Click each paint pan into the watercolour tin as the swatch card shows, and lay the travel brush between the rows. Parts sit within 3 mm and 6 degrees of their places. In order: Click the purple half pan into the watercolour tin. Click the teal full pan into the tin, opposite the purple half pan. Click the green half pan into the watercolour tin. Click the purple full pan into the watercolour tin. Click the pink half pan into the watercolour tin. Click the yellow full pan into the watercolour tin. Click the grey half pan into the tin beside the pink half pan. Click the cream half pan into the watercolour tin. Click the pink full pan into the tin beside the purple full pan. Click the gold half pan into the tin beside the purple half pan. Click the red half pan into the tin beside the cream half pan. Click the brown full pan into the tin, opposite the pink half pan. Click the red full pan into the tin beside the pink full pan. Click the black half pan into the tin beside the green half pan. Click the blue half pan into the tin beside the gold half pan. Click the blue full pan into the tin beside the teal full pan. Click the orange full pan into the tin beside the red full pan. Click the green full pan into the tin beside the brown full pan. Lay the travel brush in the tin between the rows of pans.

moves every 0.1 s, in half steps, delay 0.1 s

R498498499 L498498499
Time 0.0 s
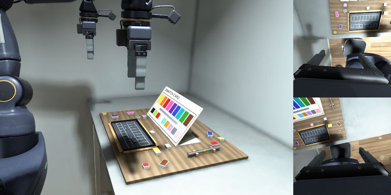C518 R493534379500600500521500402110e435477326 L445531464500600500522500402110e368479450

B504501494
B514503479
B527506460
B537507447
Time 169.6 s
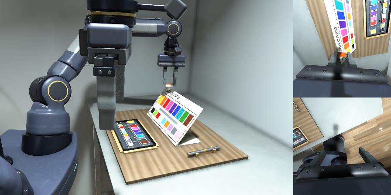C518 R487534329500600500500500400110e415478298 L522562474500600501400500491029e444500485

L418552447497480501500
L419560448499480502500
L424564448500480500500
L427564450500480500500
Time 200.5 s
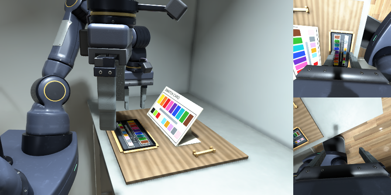C518 R487534329500600500500500400110e416478298 L491567421500600500406500466045e435486470

hold
hold
hold
hold
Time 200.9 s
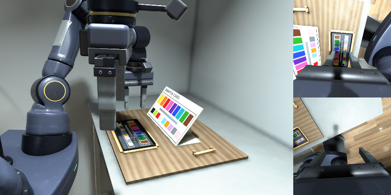C518 R487534329500600500500500400110e416478298 L491567421500600500406500466045e435486470

done
